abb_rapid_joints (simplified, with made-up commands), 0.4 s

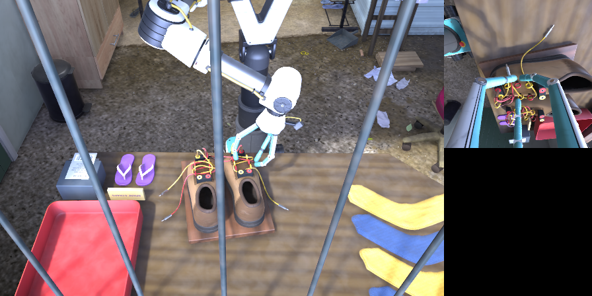R joints 103 24 -120 96 -88 78 -70, 490 -104 912, 3 -25 -97, 76 -63 19, 40, tips 0 -10 200, 9 5 199, -52 30 199. Torso joints 401. Base. Camera 1298 -304 1835, -69 8 -72, 14 99 -2
MoveAbsJ [102.9,24.3,-119.5,95.8,-88.3,77.9,-70.3], v10, fine, tool0;
g_MoveTo 40.0;
Set_thumb [0.0,-9.7,199.5];
Set_index [8.5,4.9,199.5];
Set_middle [-51.7,29.9,199.3];
Set_torso [400.7];
Set_base [0.0,0.0,0.0];

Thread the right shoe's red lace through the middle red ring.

MoveAbsJ [103.4,15.7,-121.3,93.9,-88.7,84.1,-60.3], v100, fine, tool0;
g_MoveTo 33.7;
Set_thumb [0.0,-13.4,199.5];
Set_index [11.8,7.3,199.5];
Set_middle [-35.4,20.3,199.3];
Set_base [-0.1,0.0,0.0];
